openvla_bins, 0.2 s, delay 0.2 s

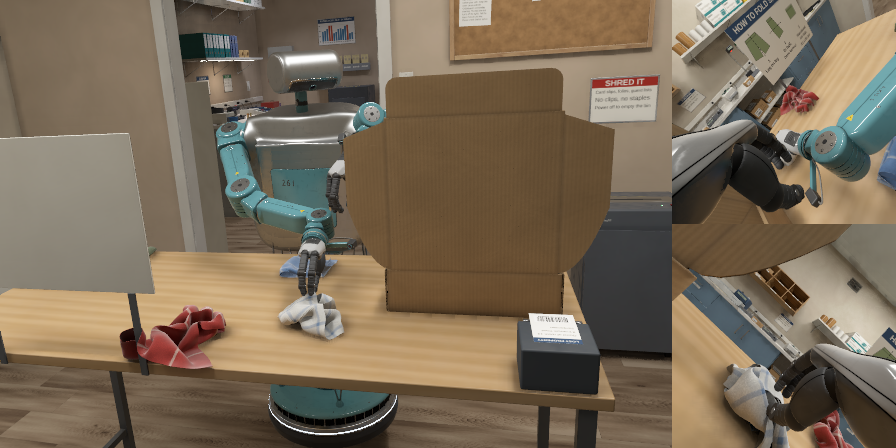R -57 150 1262, -6 94 -33, -20 -34 -92, 18, tips 15 30 124, 21 62 125, 4 63 125. L 17 -47 1373, 6 96 27, 59 -25 77, 35, tips 15 -22 124, 21 -72 126, 4 -72 125. Base. Camera 536, -7 -96 -27

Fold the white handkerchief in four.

127 128 127 128 128 128 14 128 132 128 128 126 128 128 125 128 128 128 128 128 128 128 91 128 128 128 128 128 128 128 128 128 128 128 128
